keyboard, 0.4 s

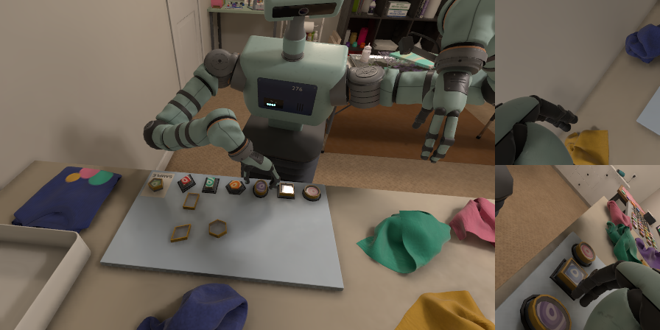R 46 503 501, 0 100 0, 99 0 -15, 54, tips 13 5 104, 18 72 105, 4 72 105. L 319 254 371, 0 100 0, 28 0 96, 81, tips 13 10 103, 18 -89 104, 3 -90 105. Base. Camera 560, 2 66 75, 100 -2 0

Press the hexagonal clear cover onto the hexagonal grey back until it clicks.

R> a54 r2 s66 e23
